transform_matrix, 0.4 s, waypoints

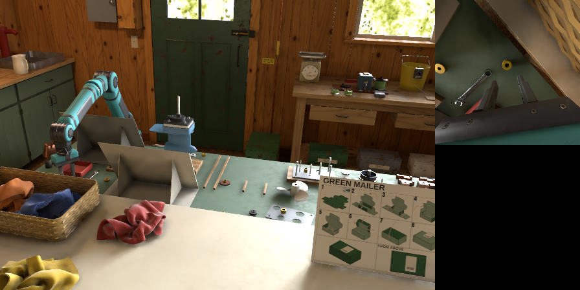R 936 95 71, 1 0 -100, 85 -52 1, 42. Base. Camera 2327 1118 967, -89 -20 -41, -22 97 2
matrix: 0.524 0.852 0.009 0.936 0.852 -0.524 -0.005 0.095 0.001 0.010 -1.000 0.071; gripper: 0.042
base: 0.000 0.000 0.000

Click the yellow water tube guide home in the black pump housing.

matrix: 0.497 0.868 0.001 0.951 0.868 -0.497 -0.004 0.110 -0.003 0.003 -1.000 0.059
